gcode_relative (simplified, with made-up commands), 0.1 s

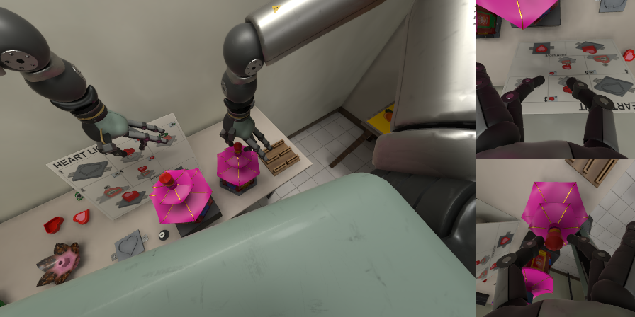R 409 -131 1037, 0 0 -100, -67 -74 0, 36, tips 0 -28 144, 23 103 129, 0 26 147, -23 102 129. L 485 194 1074, -1 0 -100, -11 99 0, 35, tips 0 27 145, 23 -103 129, 0 -26 147, -23 -102 129. Base. Head -20 60. Camera 118 -23 1489, 47 -17 -87, -34 -94 0

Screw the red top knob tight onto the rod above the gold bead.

T1 G91 G1 X0.0 Y0.0 Z0.0 A0.2 B-0.1 C11.7 S35.6
T2 G91 G1 X0.0 Y0.0 Z0.0 A0.0 B0.0 C0.0 S35.1
